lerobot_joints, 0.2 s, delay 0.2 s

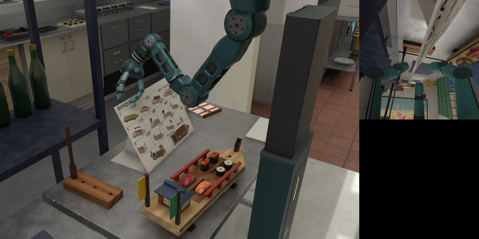R joints 4 26 109 25 -101 -147, 510 104 287, -12 60 -79, -96 13 24, 47, tips 0 -32 152, 28 16 152, -28 16 152. Torso joints 783. Base. Camera -339 1011 831, 48 -74 -46, -83 -55 2
{"j1.pos": 3.8, "j2.pos": 26.0, "j3.pos": 109.4, "j4.pos": 24.7, "j5.pos": -100.9, "j6.pos": -146.7, "grip.pos": 32, "thumb_x.pos": 0.0, "thumb_y.pos": -32.0, "thumb_z.pos": 152.2, "index_x.pos": 27.5, "index_y.pos": 15.9, "index_z.pos": 152.1, "middle_x.pos": -27.5, "middle_y.pos": 15.9, "middle_z.pos": 152.3, "t1.pos": 782.5, "forward.pos": 0.0, "left.pos": 0.0, "turn_left.pos": 0.0}

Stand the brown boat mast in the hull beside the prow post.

{"j1.pos": 0.3, "j2.pos": 22.0, "j3.pos": 108.4, "j4.pos": 22.4, "j5.pos": -95.3, "j6.pos": -146.3, "grip.pos": 32, "thumb_x.pos": 0.0, "thumb_y.pos": -32.0, "thumb_z.pos": 152.3, "index_x.pos": 27.9, "index_y.pos": 15.7, "index_z.pos": 152.5, "middle_x.pos": -27.2, "middle_y.pos": 15.6, "middle_z.pos": 152.7, "t1.pos": 782.6, "forward.pos": 0.1, "left.pos": 0.0, "turn_left.pos": 0.0}
